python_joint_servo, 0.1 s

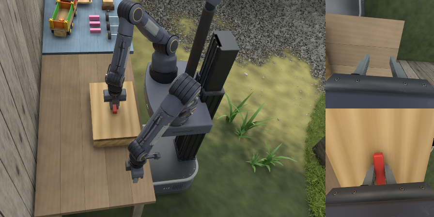R joints -37 52 -1 112 -31 32 -26, 348 24 92, 0 0 -100, -100 0 0, 22. L joints 31 17 -13 118 -20 33 -28, 301 440 131, 0 0 -100, 0 100 0, 50. Torso joints 519. Base. Camera 482 1043 1439, -23 -58 -79, -97 19 14
right.servo_j([-0.638, 0.905, -0.018, 1.955, -0.533, 0.555, -0.452])
right.gripper.move(0.022)
left.servo_j([0.536, 0.300, -0.227, 2.052, -0.346, 0.582, -0.481])
left.gripper.move(0.050)
torso.move(0.519)
base.move(0.000, 0.000, 0.000)

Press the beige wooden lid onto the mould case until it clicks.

right.servo_j([-0.637, 0.917, -0.023, 1.955, -0.538, 0.542, -0.449])
right.gripper.move(0.013)
